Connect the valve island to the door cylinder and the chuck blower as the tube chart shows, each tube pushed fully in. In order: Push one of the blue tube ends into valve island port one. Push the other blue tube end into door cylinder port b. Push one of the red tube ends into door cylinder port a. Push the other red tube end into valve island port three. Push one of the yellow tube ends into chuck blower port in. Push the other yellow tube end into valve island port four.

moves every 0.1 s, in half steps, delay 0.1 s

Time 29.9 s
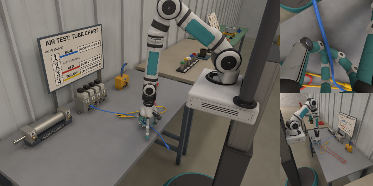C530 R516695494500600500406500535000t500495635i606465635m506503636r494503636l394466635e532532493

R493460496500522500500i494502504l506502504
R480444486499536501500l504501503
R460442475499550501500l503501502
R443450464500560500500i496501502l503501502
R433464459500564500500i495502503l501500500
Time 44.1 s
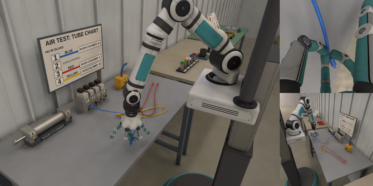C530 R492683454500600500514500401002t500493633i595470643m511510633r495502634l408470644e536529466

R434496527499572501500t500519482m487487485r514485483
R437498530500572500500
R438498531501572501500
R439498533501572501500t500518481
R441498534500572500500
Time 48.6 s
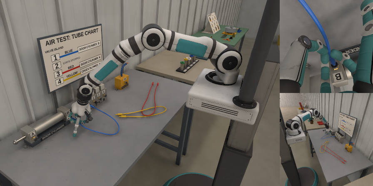C530 R419687489470595510408468523002t500493634i592470644m512509633r495502635l412471645e517562483

Rt500512489m490493491r510491490
Rt500514488i499500500m489491490r511490489
Rt500515486m488490488r512488487
Rt500517484m487489487r513487485
R499496504t500519481m486487484r515485482
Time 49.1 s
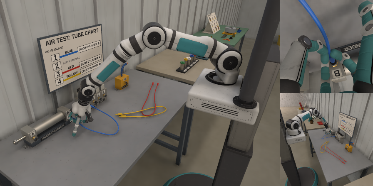C530 R418686489466593513409464522002t500493633i589471645m511509633r495502635l412471645e517561483

R494496509
R490496510
R487496510
R487494510
R487492510
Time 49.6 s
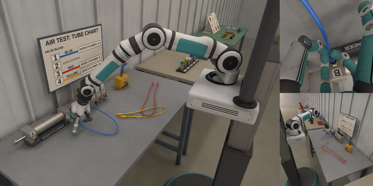C530 R417686490466593513409464522001t500493633i589471645m511508633r495501634l412471645e517562483

R487492510
R487492510
R490496510
hold
hold
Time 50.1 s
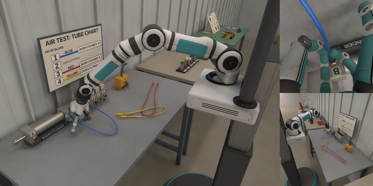C530 R415685491466593513409464522001t500493633i589471645m512506632r495500634l412471645e517564484

R503496500
R510498496
R507498499
R501498501r514486483l499499499
Rt500513486i506498497m488493489r510491488l493498496
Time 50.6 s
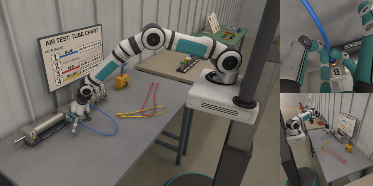C530 R416686491466593513409464522001t500493633i589471645m511507632r495501634l412471645e517562483

Rt500501494i513496493m493500496r502503496l484495491
Rt500493499i517494489m497505500r496510499l484495490
Rt500491500i514496491m497506500r495512500l484495489
Rt500492502i510497492m496507501r496512501l489496491
Rt500494502i507498494r497511502
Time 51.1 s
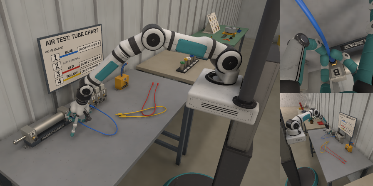C530 R416686491466593513409464522009t500487632i605466635m512509632r491506631l394466635e517563483

Rt500499500i505498496m496504500r499509502
Rt500499500m498506501r500509502l497499497
R504492501t500498499m499507500r500509501
R507484499t500498500m499508501r502508501l497499497
R511470494t500495500m501510500r500508500
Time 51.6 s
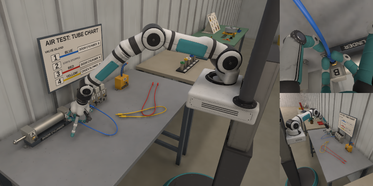C530 R416686491466593513409464522023t500482633i613463629m511514633r486518633l389464630e517562483

R517460491t500497500m501505500r500502500
R517454491t500495500m504502500r497499500
R516454493t500494500m505501500r496499500
R510470496
hold
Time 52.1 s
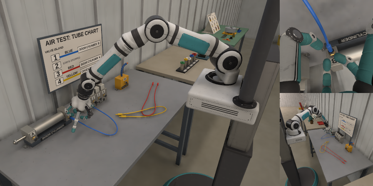C530 R419676489466593513410464522036t500475633i613463629m514522633r485522633l388464630e520553483

R503498500
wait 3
R503496500
hold
R503496500
hold
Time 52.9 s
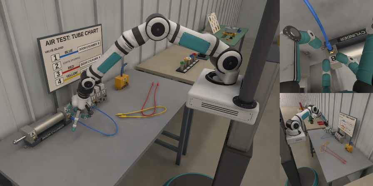C530 R419674488466593513409464522040t500472633i613463629m516523633r483523633l388464630e520552482

hold
R528490514499504499500
R554486531499508499500
R575486558499514496500
R585490579497518494500
R588494590497520494500
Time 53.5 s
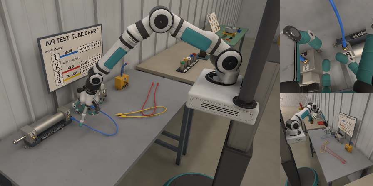C530 R431672497469594515411466529040t500472633i613463629m516523633r483523633l388464630e524544485

R590496594496522493500
R587496597496522493500
R584498597496524493500
R584500597496524493500
R583498599496524493500
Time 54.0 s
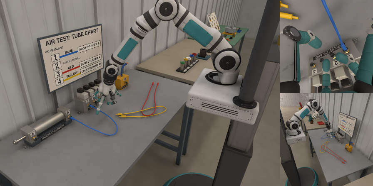C530 R454672523477596516417472548040t500472633i613463629m516523633r483523633l388464630e531534498

R583498599494526492500
R583500599494526492500
R583502599496526493500
R581500600494526494500
R580500601494526494500
